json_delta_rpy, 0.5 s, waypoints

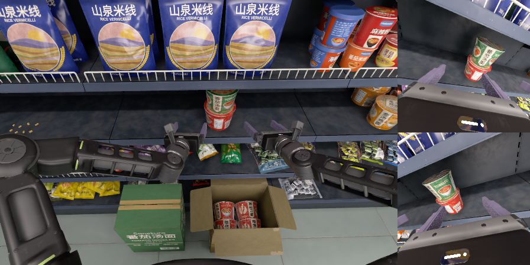R 616 -253 163, 92 21 -34, 17 -98 -13, 104. L 614 16 163, 92 -21 -34, -17 -98 12, 103. Camera 51 -3 754, 67 -2 -74, -2 -100 0

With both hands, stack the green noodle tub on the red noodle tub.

{"right": {"position": {"x": 0.1, "y": 0.3, "z": 0.0}, "grip": 1.00}, "left": {"position": {"x": 0.1, "y": 0.0, "z": 0.1}, "grip": 1.00}}
